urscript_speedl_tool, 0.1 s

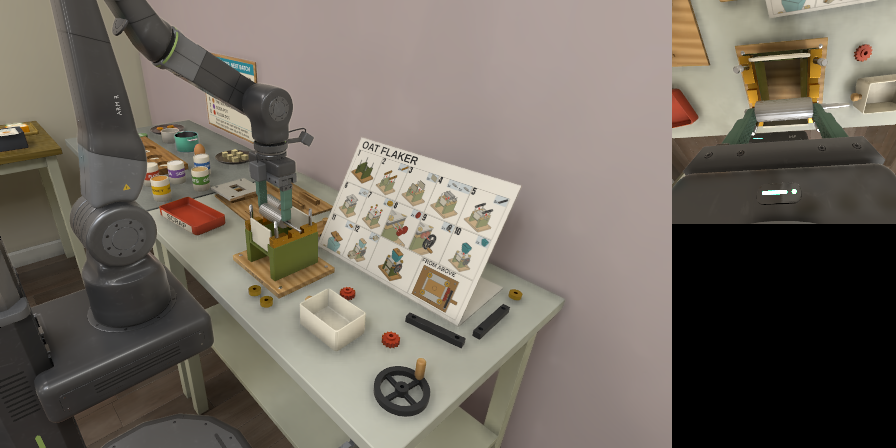R -128 409 843, 0 100 0, 66 0 -75, 81. Base. Camera 1431, 1 47 88, 100 -2 0

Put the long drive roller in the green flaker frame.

speedl(in_tool([-0.005, -0.004, 0.023, 0.00, 0.00, 0.00]), a=5)
rq_move(91)
set_base([0.000, 0.000, 0.00])
